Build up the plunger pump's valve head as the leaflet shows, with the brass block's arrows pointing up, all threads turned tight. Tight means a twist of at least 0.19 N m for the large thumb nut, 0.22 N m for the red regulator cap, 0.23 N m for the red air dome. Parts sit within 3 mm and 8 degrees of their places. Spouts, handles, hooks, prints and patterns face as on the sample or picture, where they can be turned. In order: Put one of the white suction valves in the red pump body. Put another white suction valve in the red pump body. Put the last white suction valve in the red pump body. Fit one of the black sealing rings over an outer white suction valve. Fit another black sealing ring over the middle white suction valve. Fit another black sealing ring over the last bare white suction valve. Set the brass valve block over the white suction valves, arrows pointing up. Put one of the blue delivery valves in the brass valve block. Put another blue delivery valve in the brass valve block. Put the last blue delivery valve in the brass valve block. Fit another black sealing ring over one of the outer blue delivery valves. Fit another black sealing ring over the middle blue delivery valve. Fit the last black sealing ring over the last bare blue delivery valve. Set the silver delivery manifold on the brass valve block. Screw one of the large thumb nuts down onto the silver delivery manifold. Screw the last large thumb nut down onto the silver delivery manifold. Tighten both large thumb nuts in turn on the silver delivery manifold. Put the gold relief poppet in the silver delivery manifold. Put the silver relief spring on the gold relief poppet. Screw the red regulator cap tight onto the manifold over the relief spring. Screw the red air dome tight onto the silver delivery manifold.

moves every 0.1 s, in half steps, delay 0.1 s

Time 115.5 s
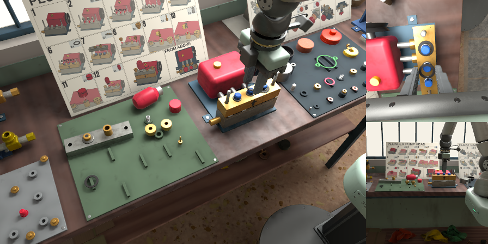C554 R543632371500600499544500410030e584511321

R500508500
R500510500
R500510500
R500510500
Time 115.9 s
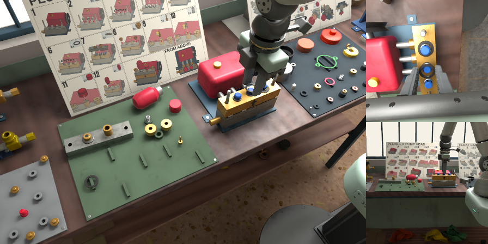C554 R543634371500600499544500410030e583511321

R500510500
R500508500
R500508500
R500510500
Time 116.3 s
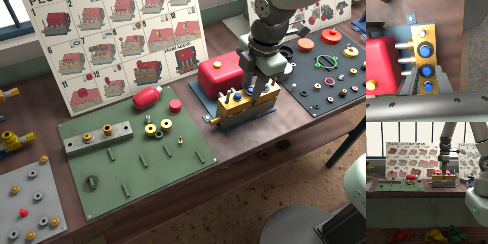C554 R543636371500600499544500410030e581512322

R500510500
R500508500
R500506500e490504493
Re490502493
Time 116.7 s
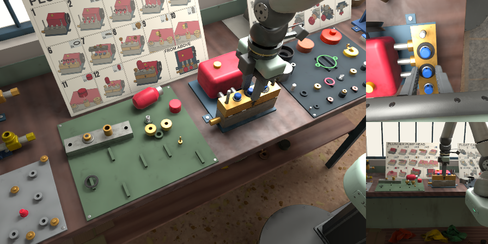C554 R543638371500600500544500410030e580513322

R500500500
hold
hold
hold
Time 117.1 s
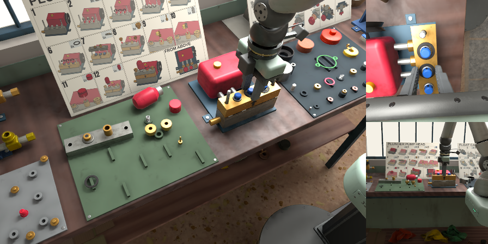C554 R543638371500600500544500410030e580513322

hold
hold
hold
hold
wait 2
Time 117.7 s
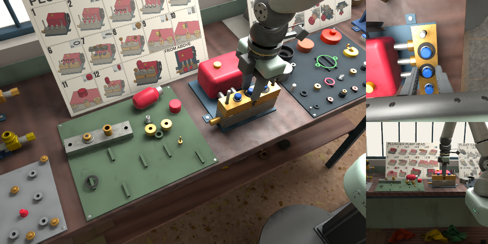C554 R543638371500600500544500410030e580513322

hold
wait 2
R500500500500500500509
hold
hold
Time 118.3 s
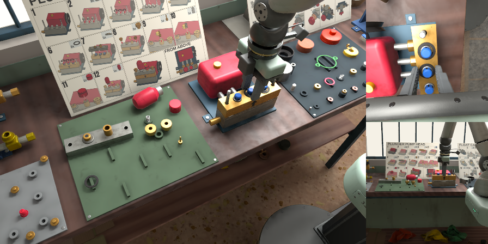C554 R543637371500600500544500410039e580513322

hold
R500498500
R499490498
R493480494502502499500
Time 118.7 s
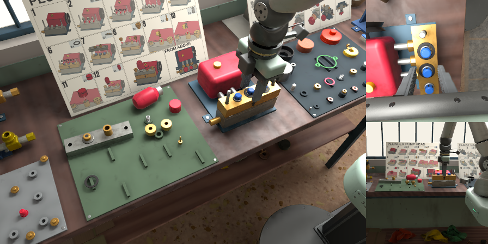C554 R542637371500600499544500410039e580512321

R474474486502508499500
R449476475500514500500
R428488463500518500500
R415498454500522500500
